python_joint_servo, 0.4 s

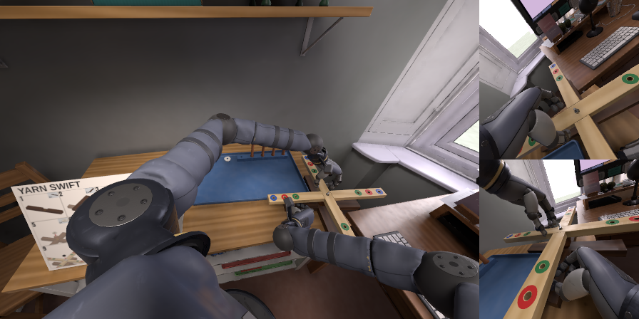R joints 75 -12 -130 83 -164 81 13, 522 147 34, 55 58 -60, 74 -68 1, 1, tips 19 34 124, 17 56 124, 6 44 73, -10 41 65, -21 39 58. L joints 80 34 -96 76 88 -40 2, 640 106 106, -5 -7 -100, -75 66 0, 45, tips 15 -17 125, 24 -77 125, 6 -77 125, -10 -41 66, -21 -39 59. Torso joints 702. Base. Head 46 44. Camera 104 58 638, 50 52 -69, 72 -69 0
right.servo_j([1.313, -0.204, -2.269, 1.451, -2.868, 1.413, 0.224])
right.gripper.move(0.001)
right.move_thumb(0.019, 0.034, 0.124)
right.move_index(0.017, 0.056, 0.124)
right.move_middle(0.006, 0.044, 0.073)
right.move_ring(-0.010, 0.041, 0.065)
right.move_little(-0.021, 0.039, 0.058)
left.servo_j([1.396, 0.589, -1.676, 1.328, 1.543, -0.691, 0.034])
left.gripper.move(0.045)
left.move_thumb(0.015, -0.017, 0.125)
left.move_index(0.024, -0.077, 0.125)
left.move_middle(0.006, -0.077, 0.125)
left.move_ring(-0.010, -0.041, 0.066)
left.move_little(-0.021, -0.039, 0.059)
torso.move(0.702)
base.move(0.000, 0.000, 0.000)
head.move(0.803, 0.763)

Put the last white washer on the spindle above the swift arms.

right.servo_j([1.300, -0.208, -2.274, 1.433, -2.856, 1.391, 0.214])
right.gripper.move(0.006)
right.move_thumb(0.015, 0.032, 0.124)
right.move_index(0.015, 0.061, 0.125)
left.servo_j([1.416, 0.590, -1.677, 1.326, 1.566, -0.706, 0.027])
left.move_thumb(0.015, -0.016, 0.125)
torso.move(0.700)
